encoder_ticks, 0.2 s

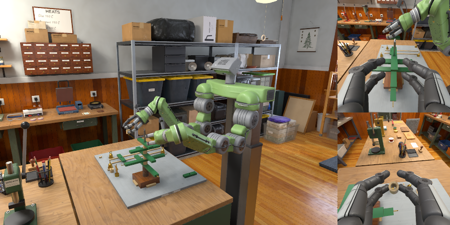R joints -6 2 80 61 24 -104 128, 681 -168 304, 84 -6 -54, -7 -100 0, 15, tips 19 -15 147, 18 15 147, -18 17 147, -18 -17 147. L joints 14 41 52 27 133 -145 83, 632 100 321, 2 -92 -39, -100 -3 0, 38, tips 18 27 147, 18 -27 147, -18 -27 147, -18 27 147. Torso joints 651. Base. Camera 1112 1104 749, -48 -84 -25, -87 49 0
1975,2065,2958,2747,2318,868,3510,15,19,-15,147,18,15,147,-18,17,147,-18,-17,147,2204,2519,2642,2354,3561,395,2993,38,18,27,147,18,-27,147,-18,-27,147,-18,27,147,651,0,0,2048

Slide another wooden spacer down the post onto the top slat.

1905,2098,2996,2712,2307,804,3567,14,18,-16,147,18,15,147,-18,6,143,-18,-4,143,2204,2519,2642,2354,3561,395,2993,38,18,26,147,18,-27,147,-18,-27,147,-18,26,147,651,0,0,2048
